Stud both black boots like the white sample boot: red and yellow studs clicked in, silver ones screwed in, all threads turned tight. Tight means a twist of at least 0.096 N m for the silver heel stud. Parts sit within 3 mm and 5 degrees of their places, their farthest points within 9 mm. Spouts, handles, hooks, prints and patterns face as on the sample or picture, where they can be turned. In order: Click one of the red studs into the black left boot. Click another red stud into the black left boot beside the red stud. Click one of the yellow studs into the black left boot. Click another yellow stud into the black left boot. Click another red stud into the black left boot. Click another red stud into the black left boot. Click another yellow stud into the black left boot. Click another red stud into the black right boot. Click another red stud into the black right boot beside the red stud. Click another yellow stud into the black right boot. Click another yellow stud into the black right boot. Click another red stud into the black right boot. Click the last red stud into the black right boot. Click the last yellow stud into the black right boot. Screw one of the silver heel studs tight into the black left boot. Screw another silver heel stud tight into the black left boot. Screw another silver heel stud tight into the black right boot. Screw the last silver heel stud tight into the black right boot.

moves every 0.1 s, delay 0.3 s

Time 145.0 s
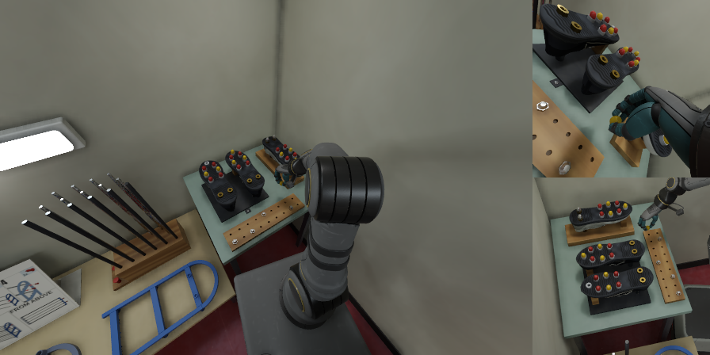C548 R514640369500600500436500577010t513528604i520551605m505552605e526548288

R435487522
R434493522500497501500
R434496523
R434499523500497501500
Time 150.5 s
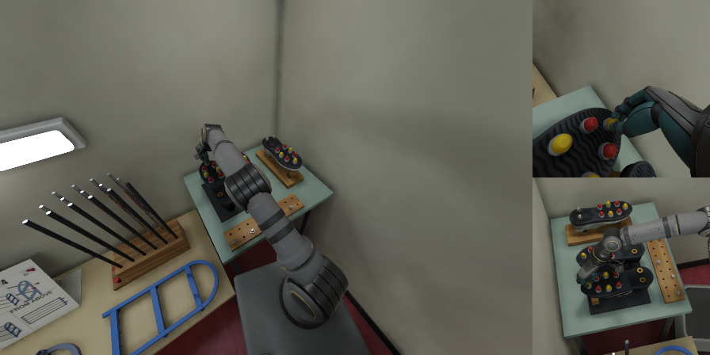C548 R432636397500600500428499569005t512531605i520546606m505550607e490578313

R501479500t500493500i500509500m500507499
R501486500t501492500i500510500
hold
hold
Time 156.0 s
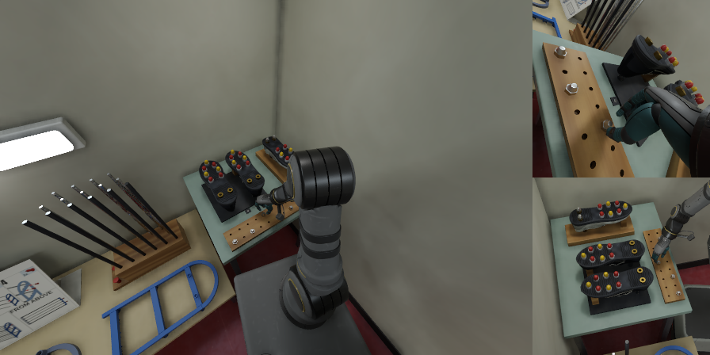C548 R497663348500600500410500545014t513521604i513558606m505536563e521552296

R501519501
R501518500t500503500i499497500
R501512500t500505500i500494500e493507511
hold
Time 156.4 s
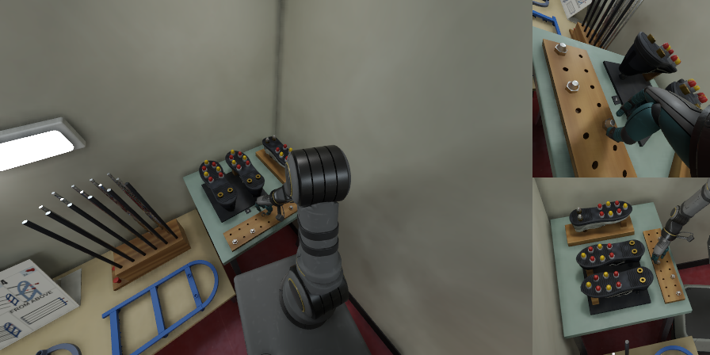C548 R497667348500600500410500544014t513521604i513558606m505536563e520553299

Rt500504500i501494500
R500500500500499500500t500504500i500498499
Rt500502499i500495498
Rt501507498i501491497m500500498
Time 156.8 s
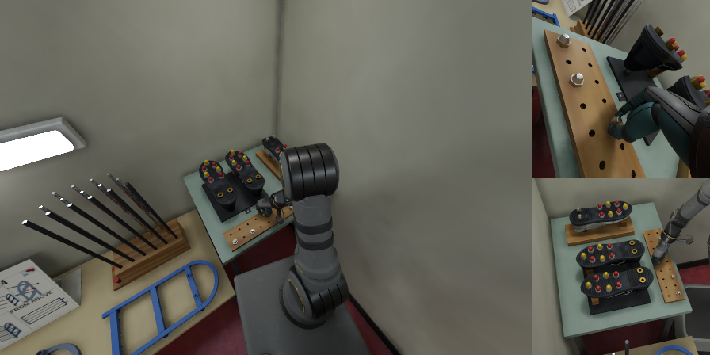C548 R498670348500600500410500544007t513525604i513553606m505536563e518555302

Rt501511497i502487496m500500497
hold
Rt501512496m500500497
Rm500500497
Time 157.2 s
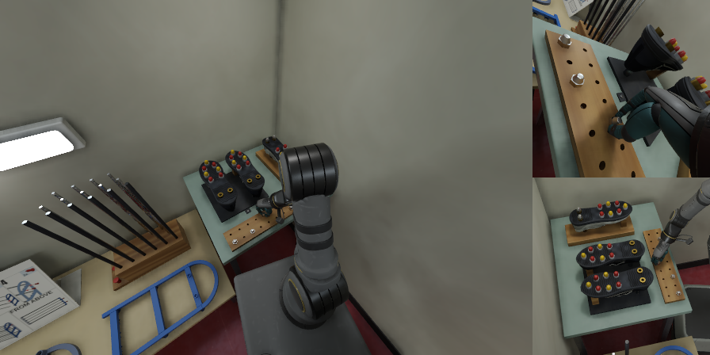C548 R497670348500600500410500544006t513525604i513551605m505537561e518555302

hold
R500498501t501511497i502488496m500500497
R500489501
R500478501500498500500
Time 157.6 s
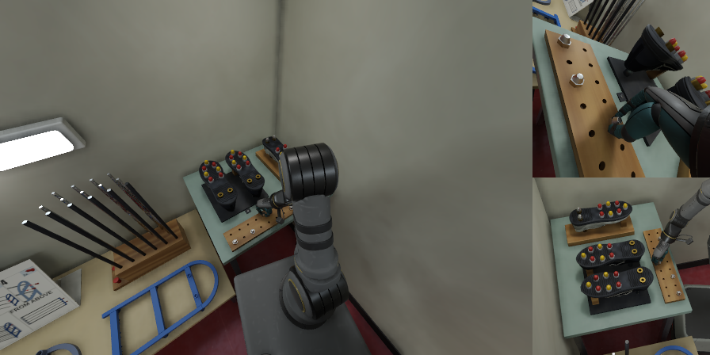C548 R497670348500600500410500544005t513526604i513551605m505537558e518555302

R500463501500492501500m500500498
R500452501500485501500
R499445504500480500500
R499443508500477500500m500501498
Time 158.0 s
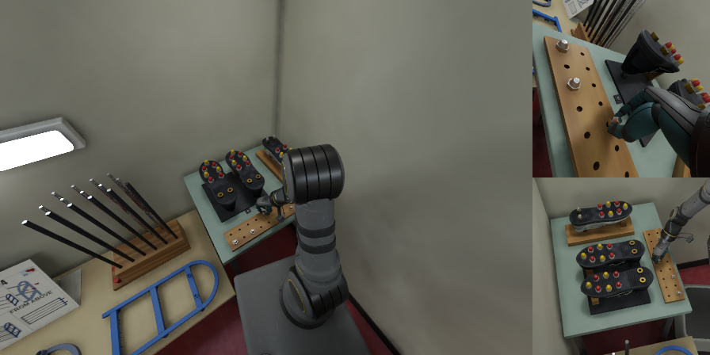C548 R497664348500600500409500541006t513525604i514551605m505537555e520552297

R498446516500477499500
R496450525499477499500
R493457535499477499500
R491464543499477500500
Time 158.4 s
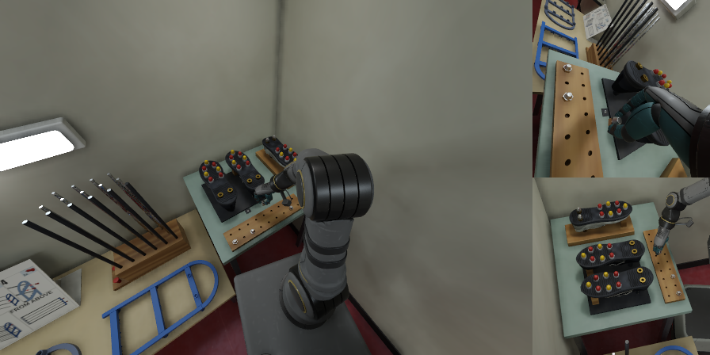C548 R497645351500600501401499517006t513525604i514551605m505538553e524549289

R490475550500477500500
R489486552500478501500
R490502543500482501500
R493514530500488501500
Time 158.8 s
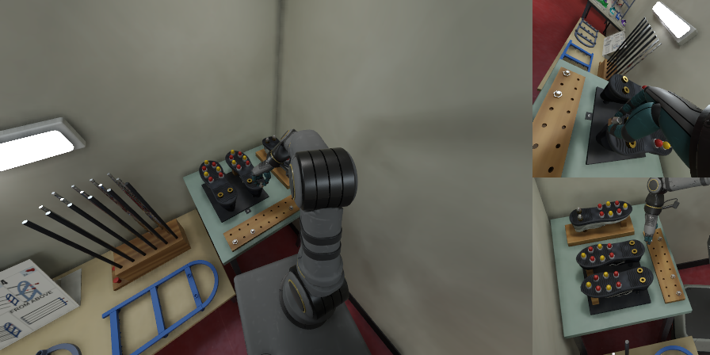C548 R494631364501600500401501489006t513525604i514551605m505538553e520553299

R497515515501493501500
hold
R500502502
hold
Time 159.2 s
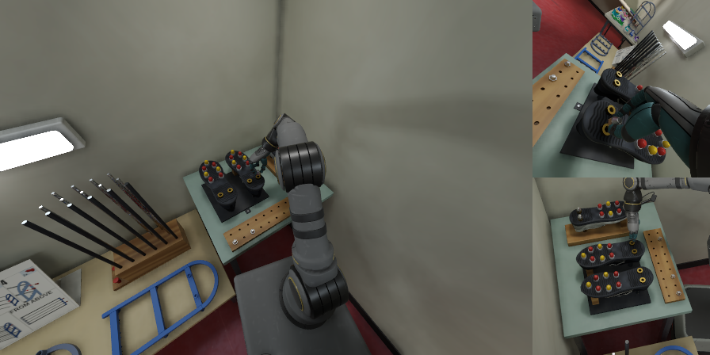C548 R491634376500600499404500472006t513525604i514551605m505538553e516563312

hold
R500503501
R500506501
R500509501
R500509501
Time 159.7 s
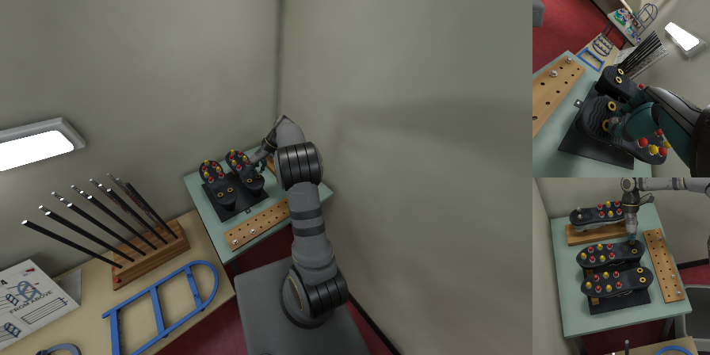C548 R491634377500600500404500471006t513525604i514551605m505538553e516563313

R500507501
hold
hold
R500500501500521500500e498489486
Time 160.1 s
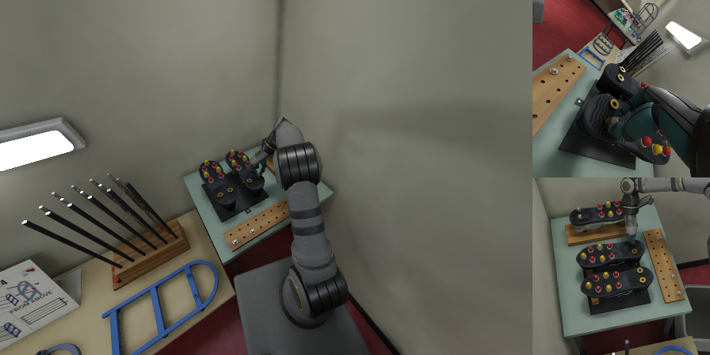C548 R491637377500600500404500471006t513526604i514551605m505538553e516564314

R500500501500542500500
R500500500500559500500t502512496i501489496
R500500500500563500500
R500500500500563500500
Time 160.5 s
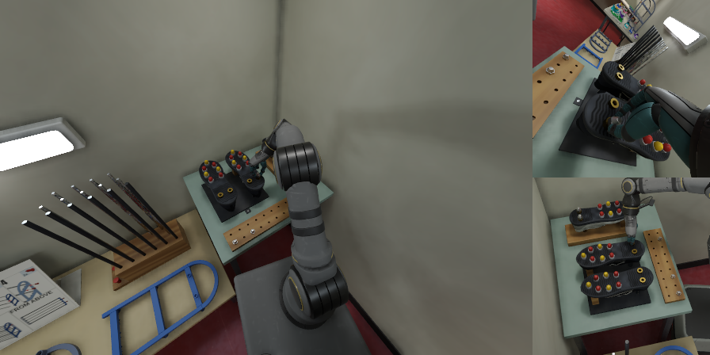C548 R491638377500600500402500482006t513525604i514550605m505538553e516563313

R501500500500562500500
R501500500500557500500
R501501500500552500500
R500501500500548500500
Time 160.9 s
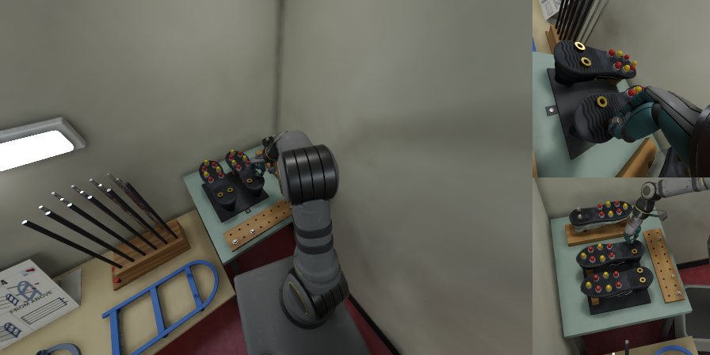C548 R491638377500600500421500561006t513525604i513550605m505538553e517552296

R499501500500546500500e466503479
R499501500500545500500
R499501500500548499500
R500500501501554498500
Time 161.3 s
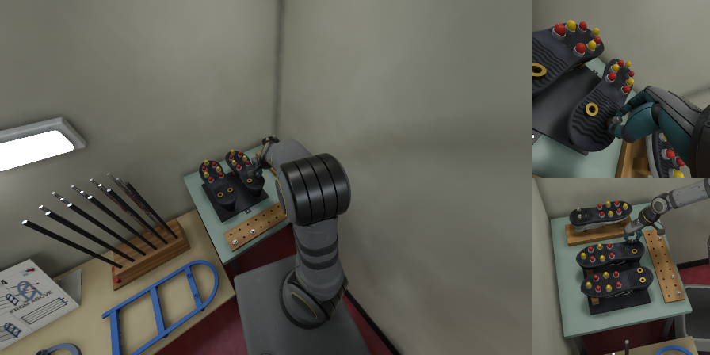C548 R491638377499600499470501596006t513526604i513551605m505538553e514550287

R499499501501559498500
R499499501501562498500
R499499501500563499500
R499499500500563499500
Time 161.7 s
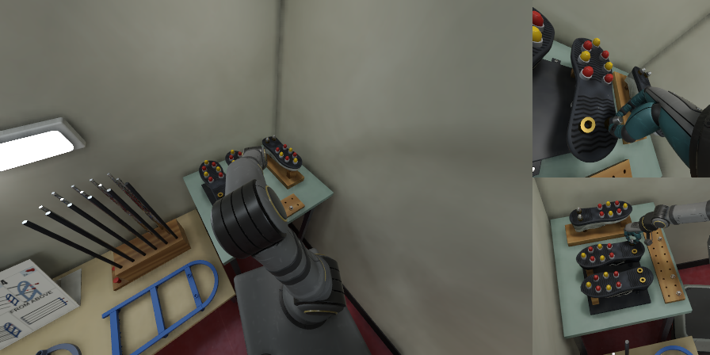C548 R491638377499600499523501597006t513526604i513551605m505538553e495556281

R499500500500563499500
R499500500499563499500
R499500500499564499500
R499500500499564500500
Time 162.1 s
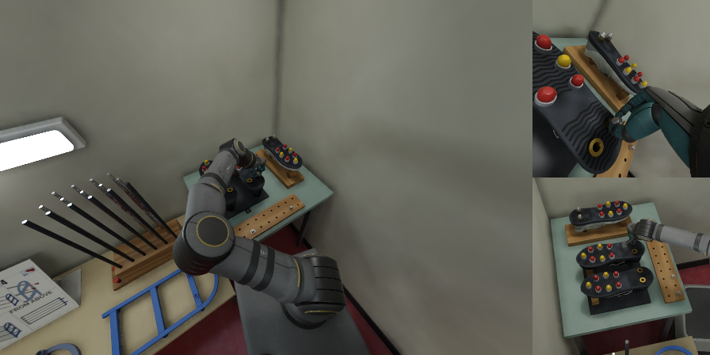C548 R491637377499600501588500548006t512526604i513552605m505538553e471582284

R499500500499563500500
R500501500498561500500t502509498
R500500500498551500500t501505499i501492498e536505550
R500499500498532500500t500500499i500499500
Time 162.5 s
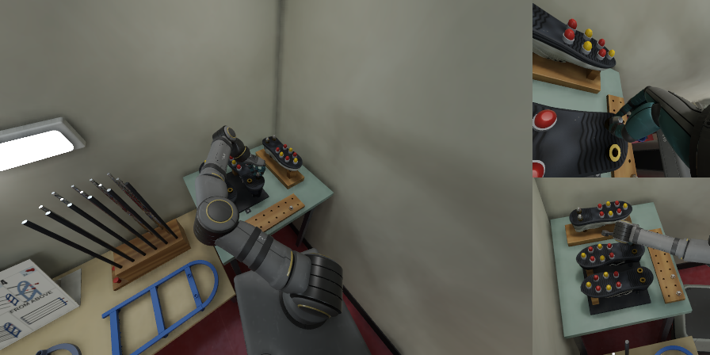C548 R491638377500600502597501474005t512528603i513553605m505538553e475592303

Rt500499500i500501500
Rt500498500i500501500
Rt500498500i500501499
Rt500497500i500502500
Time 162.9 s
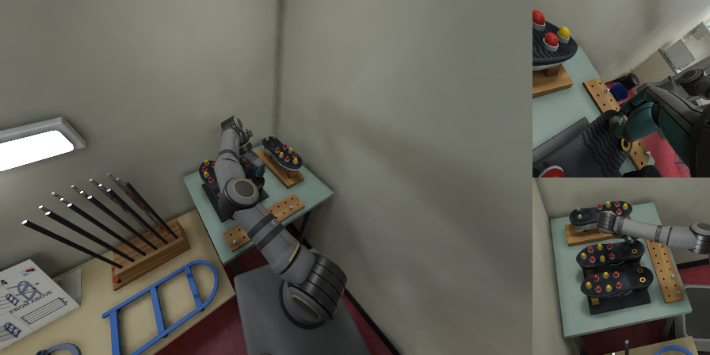C548 R491638377500600501575500434007t512527603i513554606m505538553e483593314

R500499500500490500500t500499500i500502500
R500499500500469500500t500499500
R500499500500448500500m500499503
R501499500500436500500t500498501m500499506
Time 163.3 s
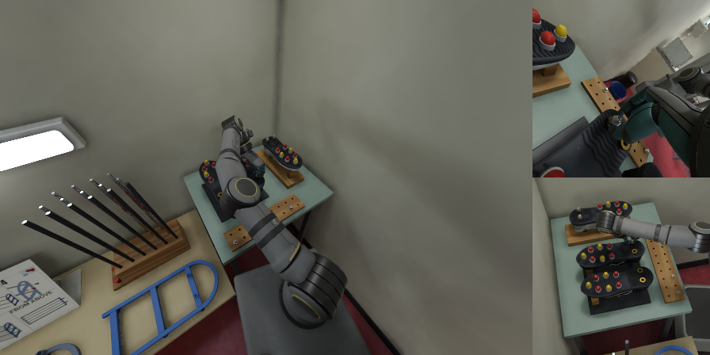C548 R491638377500600500576500435011t512524604i513557606m505538553e484593315

R501499499500432500500
R502499500500431499500m500500504
R501499500500431499500
R501500500501432499500m500500502
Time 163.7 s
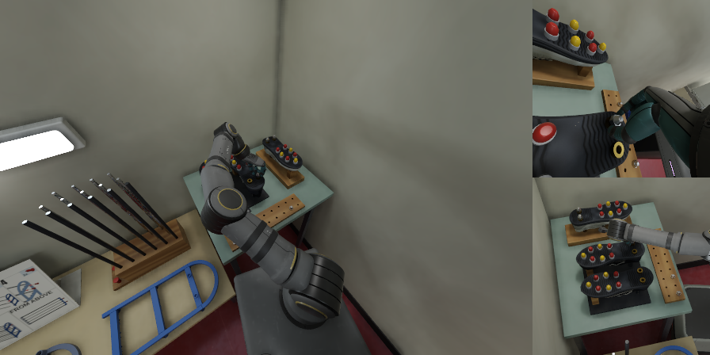C548 R491637377499600500600501496012t512523604i513558606m505537558e475585298

R501500500500432500500t501499500m500500502
R501500499500432500500
R501501500500435500500m500500502
R501501500501443500500
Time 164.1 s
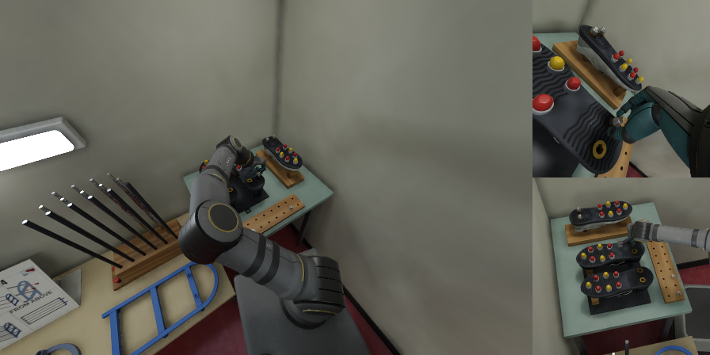C548 R491637377500600500571501571013t512522604i513558606m505537560e480570282

R500500501501450500500
R500499501501455501500
R500497501501458501500
R502496501501461500500
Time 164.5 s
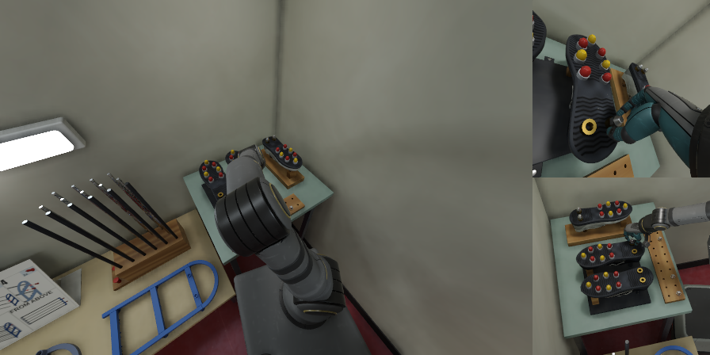C548 R491638377500600499507501600013t513521604i513558606m506536562e502553283

R501497501500462500500
R500499501499456500500
R499499502499447501500
R500499502500439501500e504512533
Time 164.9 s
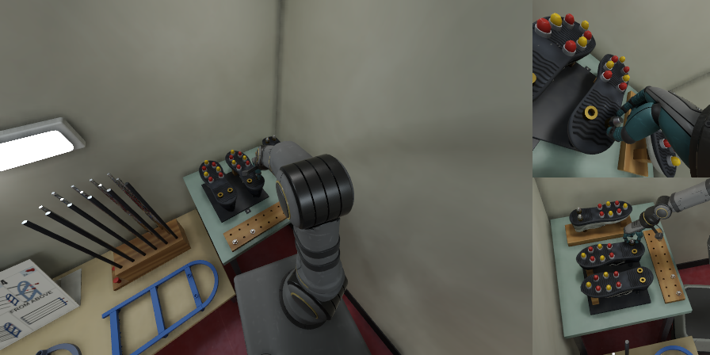C548 R491638377501600500460501591013t513521604i513558606m506536562e519550289

R500499501500435502500
R500500501500433501500
R501501500500432501500
R501501500500432500500
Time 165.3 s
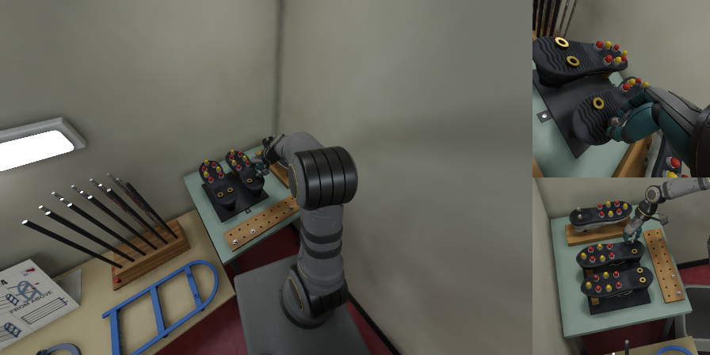C548 R491637377501600500411501546013t513521604i513558606m506536562e521553299

R501501500499432500500
R501501500499433500500
R501501500499433500500
R500501500500433500500
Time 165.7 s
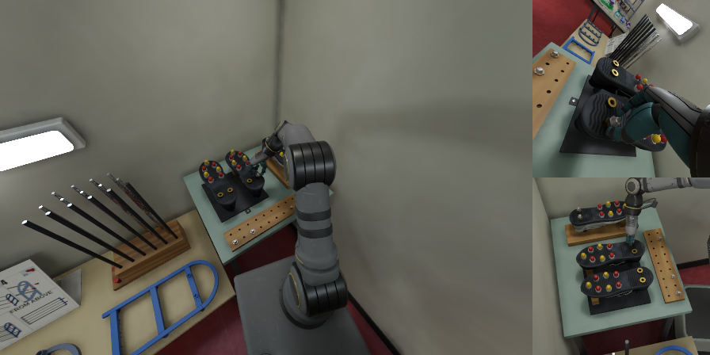C548 R491637377500600501406500467014t513521604i513558606m506536562e520564315

R500500500500433500500t500501500i500497500
R500500500500447500500t500505500i501493500
R500499500499468500500
Rt500505500i501493500
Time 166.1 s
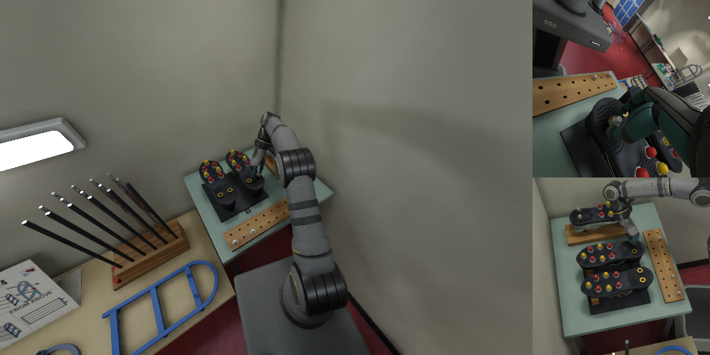C548 R491638377500600500459500409013t513521604i513557606m506536562e516579327

Rt500504500i500498499
Rt500502500
Rt500504499i501491498
Rt501508497i502486496m500500498
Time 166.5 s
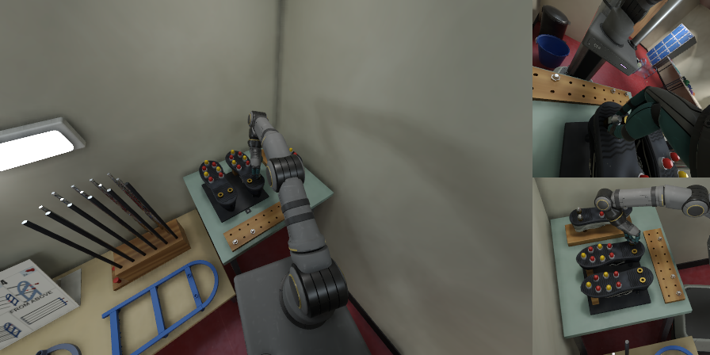C548 R491638377500600499487499401007t513526605i513553606m506537562e513585329

Rt501511496i503483495m500500497
Rt501511496
R501500500501505500500t501514495i503482493m500500497
R501500500501525500500t501517494i502479491m500500497e506483493
R501500500501546500500
R502499501500562500500t503518494m500500497
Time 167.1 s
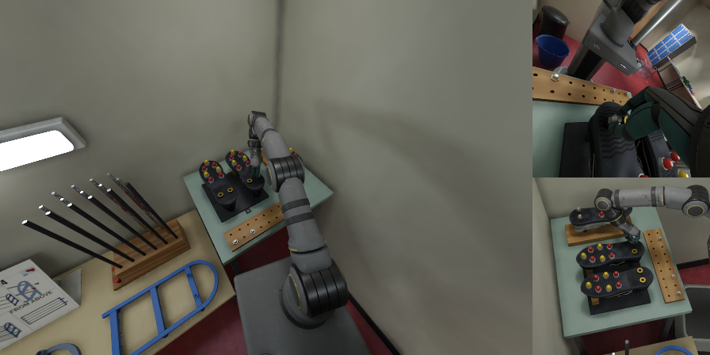C548 R491638377500600499486499401005t513527604i515552606m506537559e513584329

R502499501500568500500t507518494
R502499501500569500500i495481492m500500498
R501499500500569500500t511516494i494481491m500500498
R501499500500569501500t512517494m500501498
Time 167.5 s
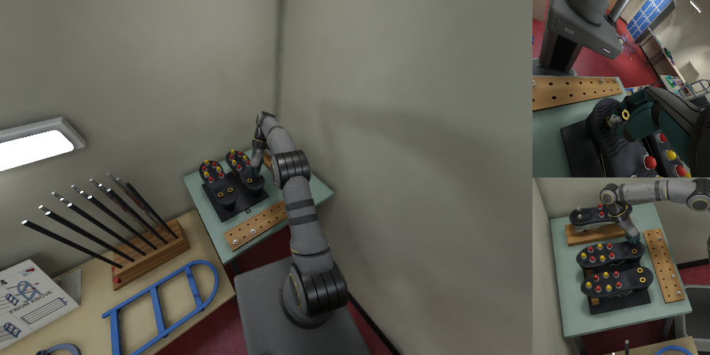C548 R491638377500600500439500421001t507529603i522548605m506537556e518573323

R500499500500569501500i502480492
R501499499500568501500
R500500499500567500500
R500500499500565500500i503482493
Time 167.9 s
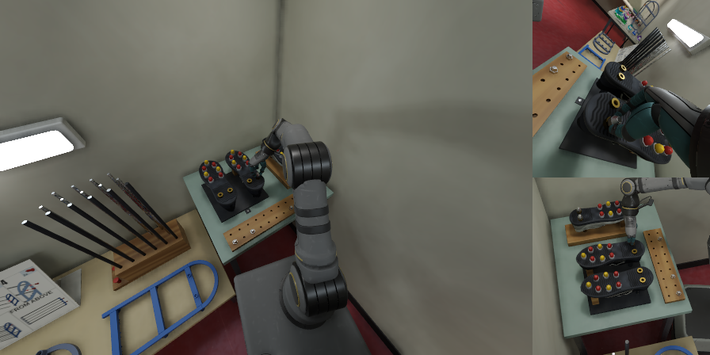C548 R491638377500600500400500492005t513526604i515550606m506537553e521559309

R500500498500563500500
R499500498500556500500
R498500498500548500500t502519493i504481492
R497500499500542501500e474499482
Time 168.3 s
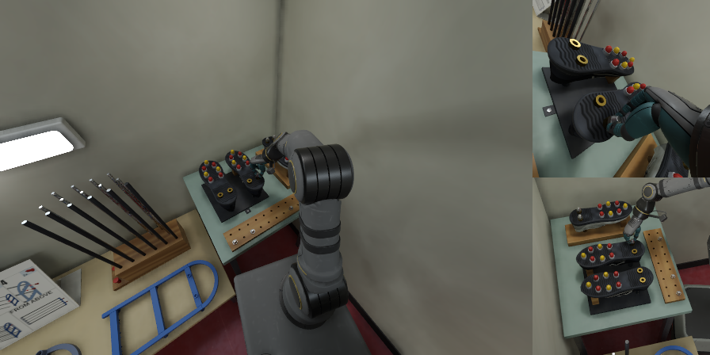C548 R491638377501600500425501566005t516526604i513550606m506538553e521551294

R497501499500541500500
R496501499500542500500i497478490
R496499500501544499500t509517494i494479490
R498499501501549498500t512517494
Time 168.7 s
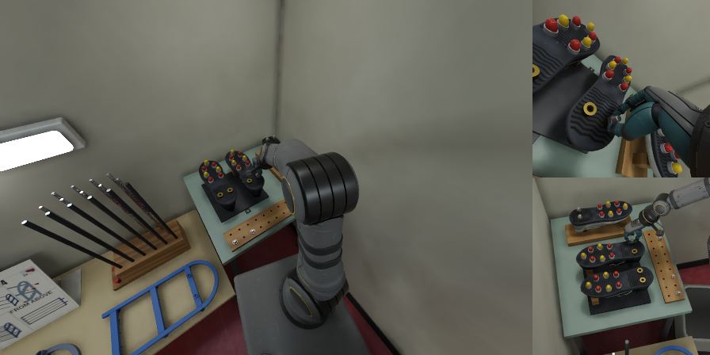C548 R491638377499600499474501597003t512528604i522550606m506538553e514550287

R499499501501557498500i502480492
R498498500501563498500
R497499501501567499500
R497499501500568499500t502519493i503481493
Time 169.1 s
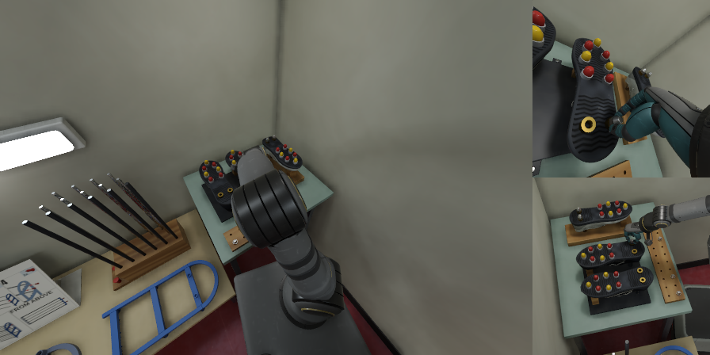C548 R491638377499600499528501596005t515526604i514551606m506538553e492558281

R498499502500568499500
R498499502500568499500
R499500501500568500500t503518493i504479491
R499500501500568500500
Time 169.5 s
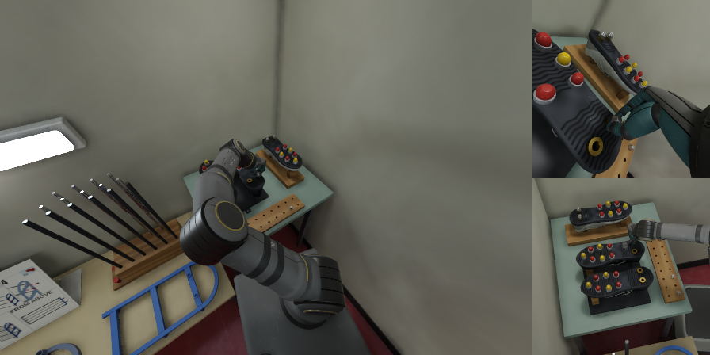C548 R491638377499600500588501547005t516527604i513552606m506538553e476577288

R499500501499568500500
R500499501499555500500t502509497i501489496
R500499501498534500500t501500500i499499500
Rt501499500i499500500
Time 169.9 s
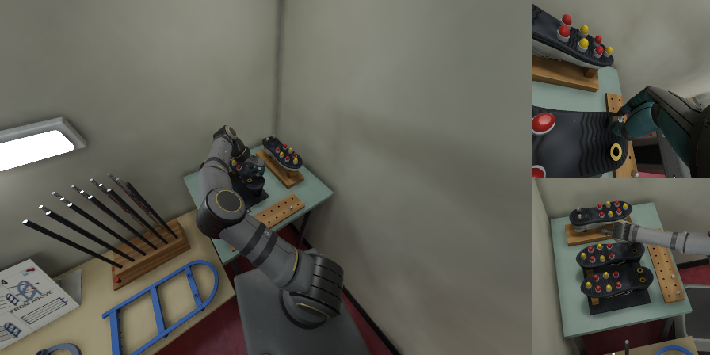C548 R491638377500600501595501468004t515528604i515552606m506538553e479589308

Rt501498500i499501500
Rt501498500i499501499
R501499500500500500500t500497500i498502499
R501499500500488500500t499495500i499505499m500499503
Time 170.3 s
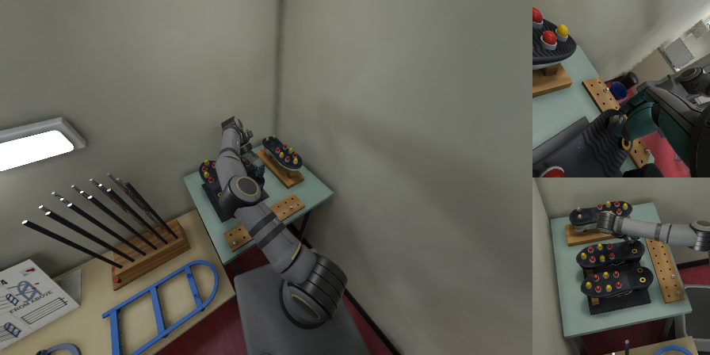C548 R491638377500600500575500434007t515527604i514555607m506538553e485592316

R501499500500466500500t498496500i499504499m500498504
R500499500500446500500i500501499m500499506e471481451
R500498500500435500500m500500505
R500498500500432500500m500501505
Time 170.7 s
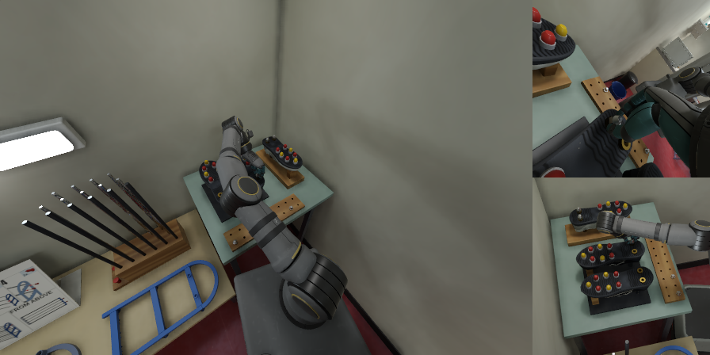C548 R491638377500600500579500439012t515523604i512558606m506537554e482590312

R501499500500432499500t499500500
R501500499500432499500i500499500
R501500499501432499500
R501499500501431500500
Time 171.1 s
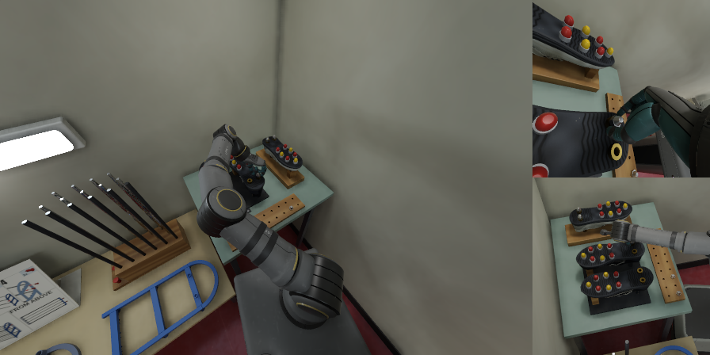C548 R491637377499600500600501509013t513521604i512558605m506536561e476580293

R501500500500432500500
R500501500500436500500
R500501500500444500500
R500500501501451501500
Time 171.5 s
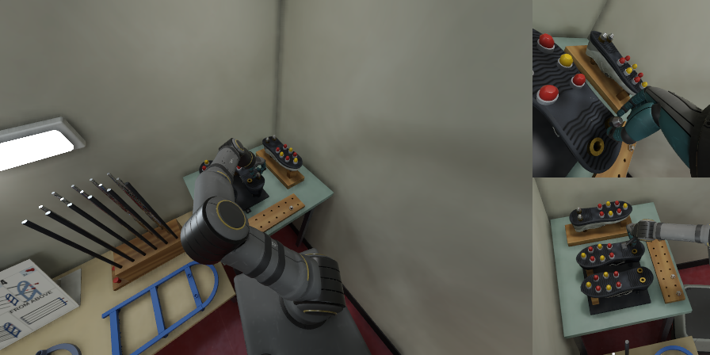C548 R491637377500600500561500579013t513521604i512558605m506537562e487562281

R500499501501457501500
R501497501501460500500
R501497501500462500500
R501497501500463500500
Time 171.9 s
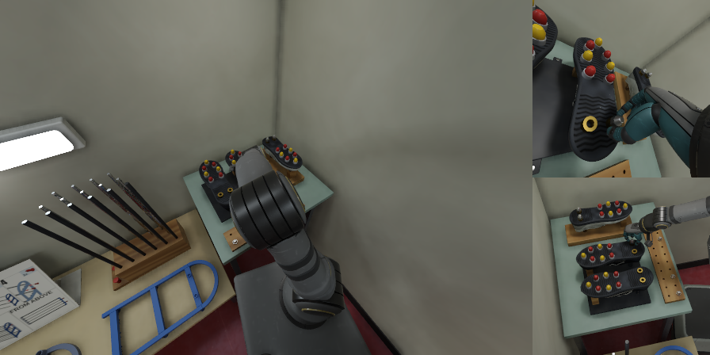C548 R491638377500600499499501600013t513521604i512558605m506537562e509551286

R500499501500457501500
R500499502500449501500
R500499502500441501500e504512533
R500499502500435501500
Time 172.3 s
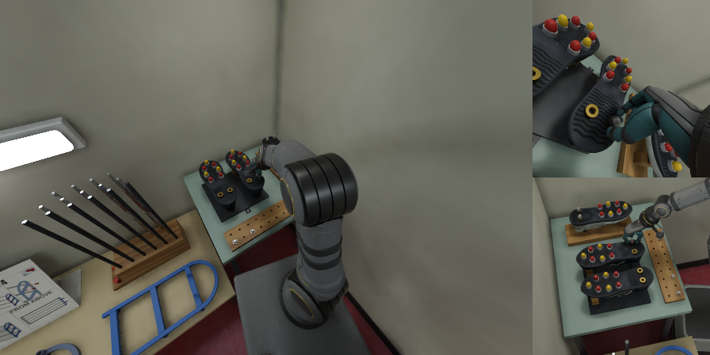C548 R491638377501600499460501592013t513521604i512558605m506537562e519550289

R500500501500433501500
R500501500499432501500
R501501500499432500500
R501501500499432500500
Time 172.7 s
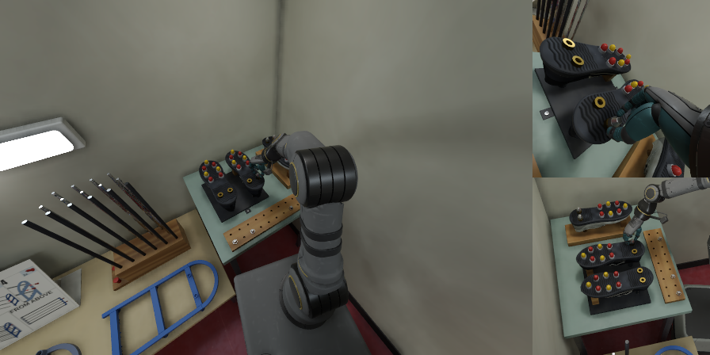C548 R491637377501600500408500539013t513521604i512558605m506537562e522555303

R501501500500433500500
R501501500500433500500
R501500500500433500500
R500500500499433500500
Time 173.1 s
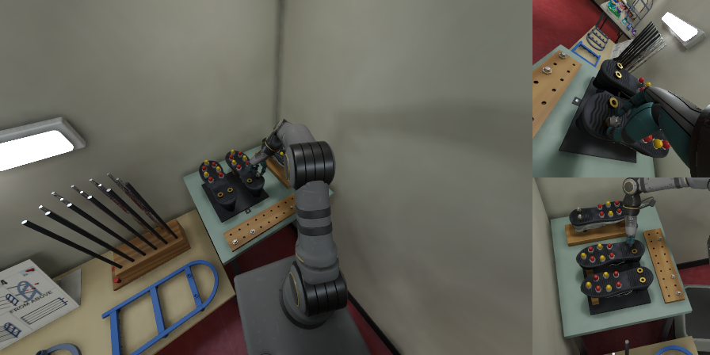C548 R491638377500600500409500459013t513521604i512558605m506537562e521567319

R500500500499445500500t500504500i500496500
R500500500500466499500
Rt500504500i500496500
Rt500503500i501496500
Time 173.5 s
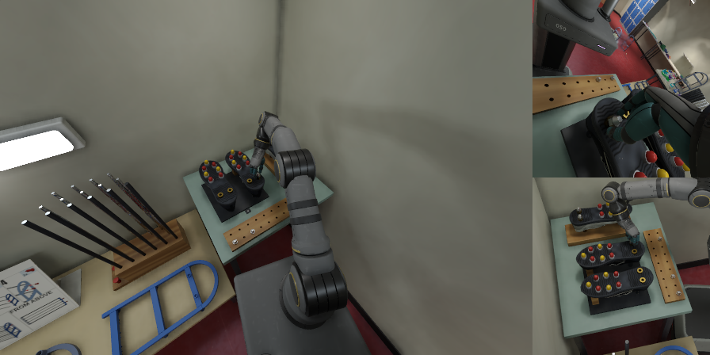C548 R491638377500600500457500409013t513521604i512558605m506537562e516579327

R500499500500500500500t500503500i500501500
Rt500503500i500501500
Rt500502499i500496499
Rt501509497i502488497m500500499
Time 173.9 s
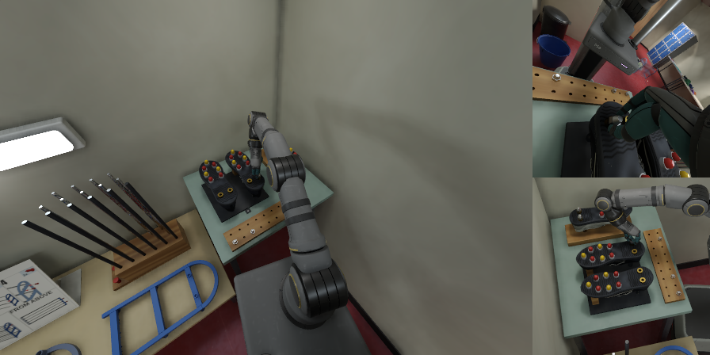C548 R491638377500600500486500401007t513526604i513555605m506537562e513584329

Rt501515494i503482494m500500497
Rt501517494i503482494
R501499499m500500497
Rm500500497
hold
Rt502518494m500500497
hold
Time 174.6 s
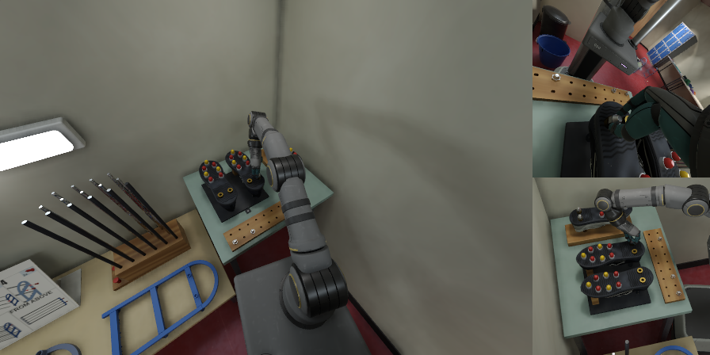C548 R491638377500600500486500401005t513527604i513552605m506537558e513584328

hold
R501500500500522500500m500500498
R501500500500545500500e515473488
R501500500500563501500
R501500500500567501500
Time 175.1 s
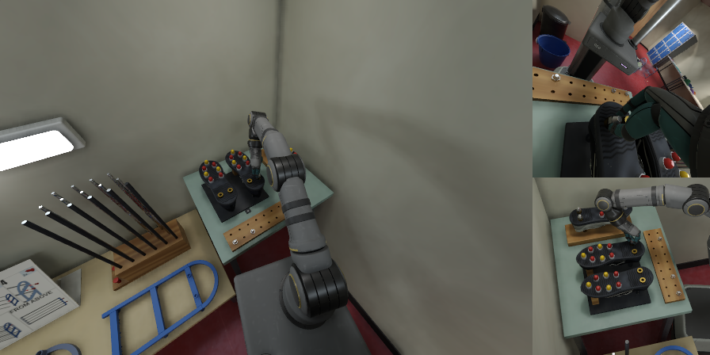C548 R491638377500600500486500401005t513527604i513552605m506537555e514583328

R500499499500568501500
R500499499500568500500
R500499499500568500500
R500500500500568500500
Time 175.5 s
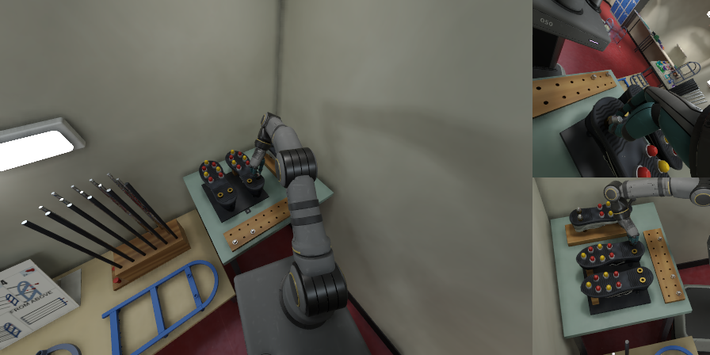C548 R491638377500600500425500434005t512527604i513552605m506537554e520569320

R500500499500568501500
R500500499500567500500
R500500499500565500500
R500500499500563499500t505518493m500501499
